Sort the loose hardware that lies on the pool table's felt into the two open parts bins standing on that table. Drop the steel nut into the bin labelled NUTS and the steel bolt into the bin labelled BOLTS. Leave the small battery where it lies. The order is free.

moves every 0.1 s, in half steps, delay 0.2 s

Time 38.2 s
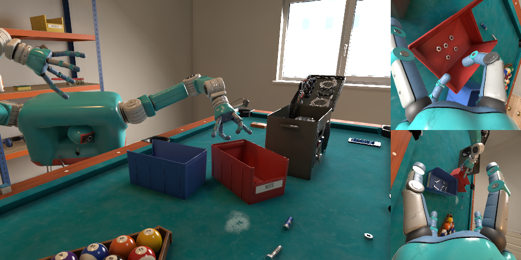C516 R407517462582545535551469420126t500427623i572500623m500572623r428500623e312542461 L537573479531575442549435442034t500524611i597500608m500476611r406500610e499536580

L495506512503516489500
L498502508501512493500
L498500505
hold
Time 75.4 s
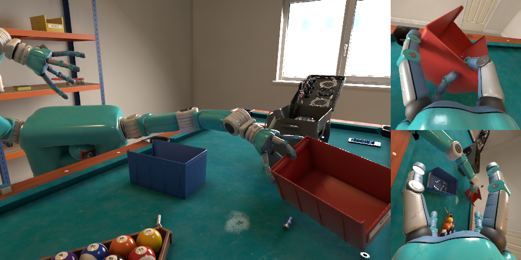C516 R407518462582546534551469420126t500427623i572500623m500572623r428500623e318546464 L570571416563533430476422443002t500511611i577500621m500496602r415500616e494565512

L503504493501502497500
L501500497
hold
hold
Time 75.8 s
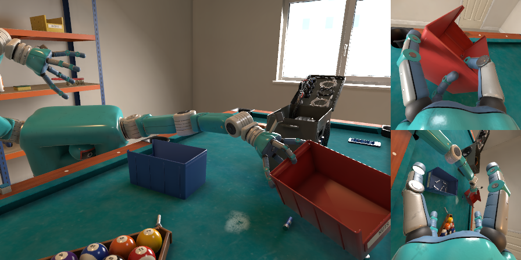C516 R407518462582546534551469420126t500427623i572500623m500572623r428500623e318546464 L570573414562533429474423442002t500511611i577500621m500496602r414500616e492567508

hold
hold
hold
L501498502498502497500
L504502502
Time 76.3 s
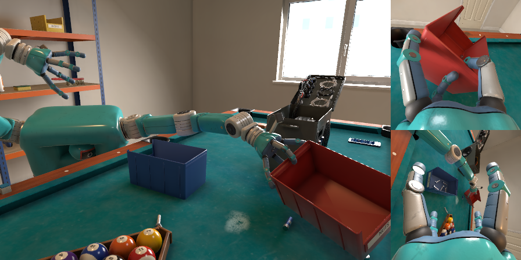C516 R407518462582546534551469420126t500427623i572500623m500572623r428500623e318546464 L570572414562533429474423442001t500511611i577500621m500496602r414500616e492567508

L504504502
L502500503497502499500
L501496502
L502494503
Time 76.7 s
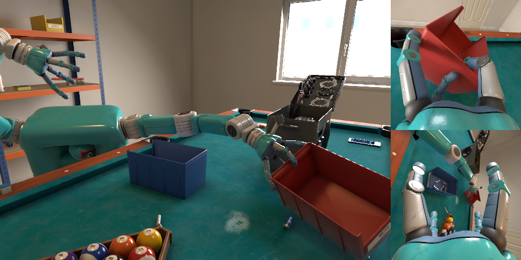C516 R407518462582546534551469420126t500427623i572500623m500572623r428500623e318546464 L570574414561533428473423442001t500511611i577500621m500496602r414500616e493568509

hold
hold
hold
hold
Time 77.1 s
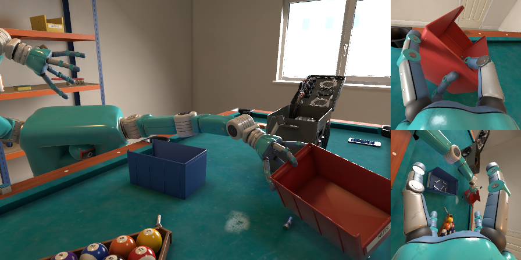C516 R407518462582546534551469420126t500427623i572500623m500572623r428500623e318546464 L571574415560533428473423442001t500511611i577500621m500496602r414500616e493568509

L500494500496496498500
L500492500496494498500
L502492503
L504492507499496498500
L504494507498494501500
